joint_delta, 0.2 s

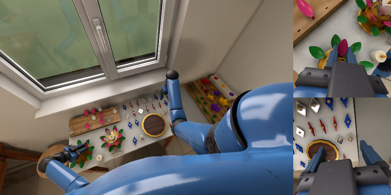R joints 16 18 90 0 -108 -16, 523 -341 964, 0 0 -100, 0 -100 0, 94. L joints 47 -3 84 39 -91 -104, 389 338 838, 37 -53 -76, -82 -58 0, 24. Torso joints 791. Base. Camera 97 -23 1705, 52 -18 -83, -33 -94 0

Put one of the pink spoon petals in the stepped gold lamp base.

L499501498500502500513
